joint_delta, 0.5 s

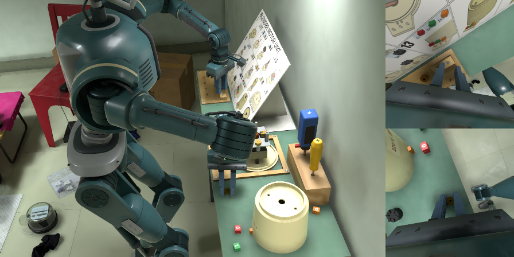R joints 89 33 -125 117 -105 83 9, 324 -216 817, -8 -40 -91, -98 19 0, 19. L joints 68 64 -88 118 72 -79 10, 374 268 852, 0 1 -100, -72 -69 0, 25. Torso joints 409. Base. Camera 217 -1039 1734, 2 78 -63, 99 -8 -7

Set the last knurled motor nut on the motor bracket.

R510505505510509508499513 B500500500
